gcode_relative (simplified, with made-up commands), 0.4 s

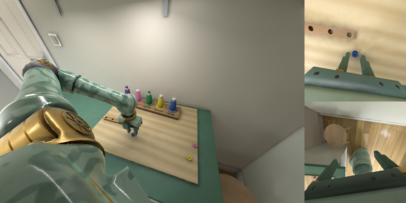R 388 -326 220, 0 0 -100, -65 -76 1, 110. L 292 397 44, 0 0 -100, 44 -90 0, 33. Base. Head 48 39. Camera 139 64 546, 52 58 -63, 74 -67 0

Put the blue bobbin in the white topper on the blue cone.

T2 G91 G1 X0.3 Y-0.1 Z-8.5 A0.0 B0.0 C0.0 S27.0
